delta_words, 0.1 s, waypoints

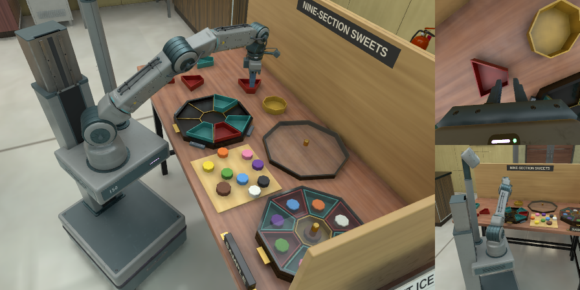R 171 731 1171, 0 100 1, -1 1 -100, 25. Base. Camera 790, 2 69 72, 100 -3 0

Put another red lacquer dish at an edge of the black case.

R down 33 near 3 B500500500
